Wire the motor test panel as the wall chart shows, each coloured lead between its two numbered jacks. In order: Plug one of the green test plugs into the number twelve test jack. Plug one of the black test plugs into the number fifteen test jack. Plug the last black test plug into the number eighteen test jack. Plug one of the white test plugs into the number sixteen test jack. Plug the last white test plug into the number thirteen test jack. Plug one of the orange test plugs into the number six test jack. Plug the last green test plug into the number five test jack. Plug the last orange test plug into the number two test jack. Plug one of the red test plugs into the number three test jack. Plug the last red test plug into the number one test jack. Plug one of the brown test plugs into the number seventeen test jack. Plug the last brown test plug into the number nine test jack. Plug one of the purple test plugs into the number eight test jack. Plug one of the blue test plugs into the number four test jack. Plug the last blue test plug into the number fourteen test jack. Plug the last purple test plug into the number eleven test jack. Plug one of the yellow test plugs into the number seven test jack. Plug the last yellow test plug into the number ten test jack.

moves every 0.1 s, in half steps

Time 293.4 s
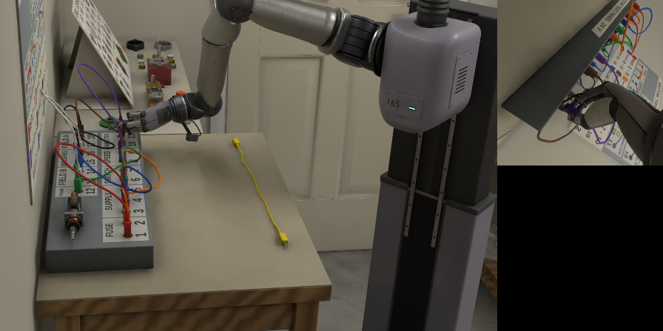C525 R437686692407523528470494405008t512528605i520548605m505550605r491536547e500607677

hold
R502496500
R502492502498500502500
R508490503t503521492i498489496m499491496
R515490504t502518493i498490497m499492497
R523494507
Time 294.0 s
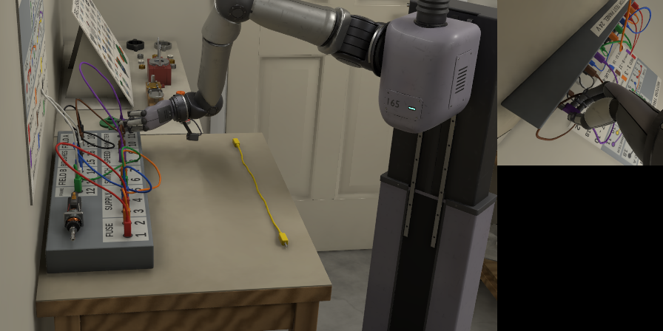C525 R437685692407522528470493405008t512529605i521548606m505550605r491536547e500607677

R529496509500500500500
R533498510
R536498512
R531498511
R527496509
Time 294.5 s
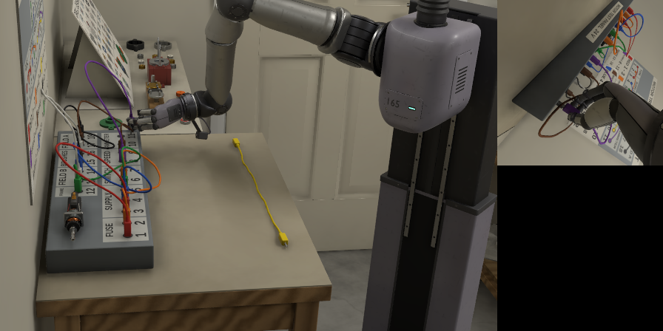C525 R443685694407522528470493405008t512529605i520548606m505550605r491536547e500606677

R517490506e503490506
R504482502e504484504
R492470497
R481464492
R472464487
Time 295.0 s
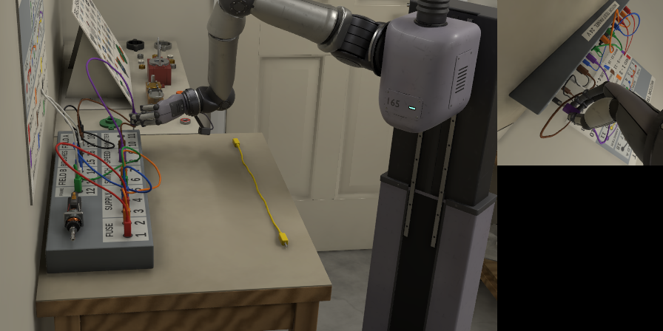C525 R443682695407522528470493405008t512529605i520548606m505550605r491536547e501603677

R468470485
R466484484
R470494485
R479502490
hold
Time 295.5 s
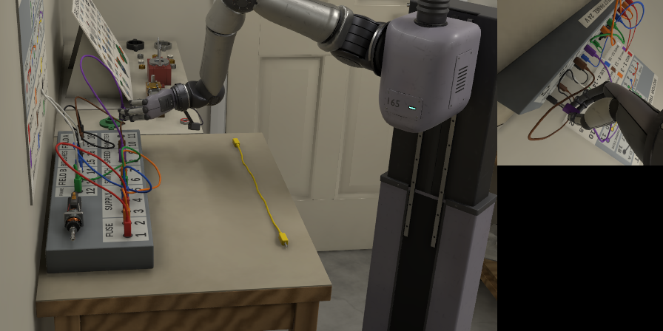C525 R437679692407522528470493405008t512529605i520548606m505550605r491536547e502601675

R498500498
hold
hold
hold
hold
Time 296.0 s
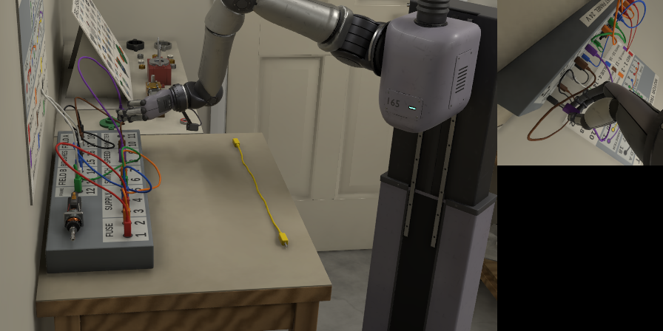C525 R437679692407522528470493405008t512529605i520548606m505550605r491536547e502602675

hold
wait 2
R506488499
R512480499498500498500
R520478502
R528482503
